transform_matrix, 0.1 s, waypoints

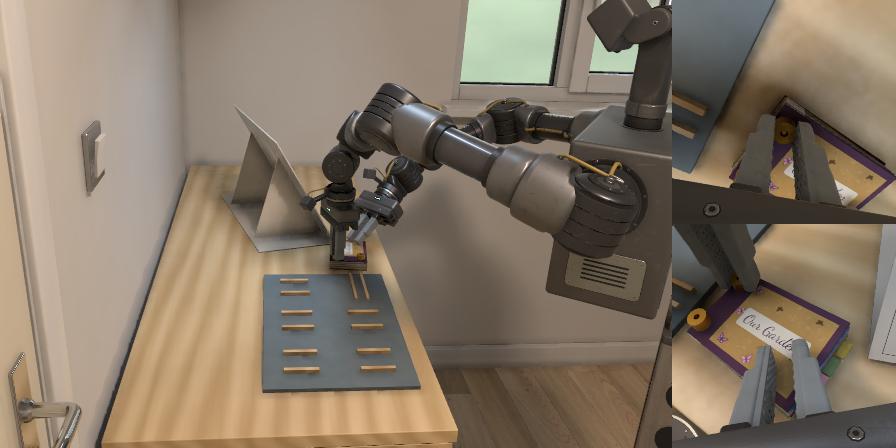R 621 -67 857, 21 77 -60, 97 -26 0, 14. L 615 34 858, 0 0 -100, 79 -62 0, 16. Base. Camera -55 1259 1483, 45 -81 -37, -87 -50 4
right matrix: 0.151 0.967 0.207 0.621 0.582 -0.256 0.772 -0.067 0.799 0.004 -0.601 0.857; gripper: 0.014
left matrix: 0.619 0.785 0.002 0.615 0.785 -0.619 0.000 0.034 0.001 0.001 -1.000 0.858; gripper: 0.016
base: 0.000 0.000 0.000

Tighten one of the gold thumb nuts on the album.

right matrix: 0.159 0.967 0.201 0.621 0.594 -0.256 0.763 -0.067 0.789 -0.002 -0.614 0.848
left matrix: 0.681 0.732 0.002 0.616 0.732 -0.681 0.001 0.034 0.002 0.001 -1.000 0.857; gripper: 0.008
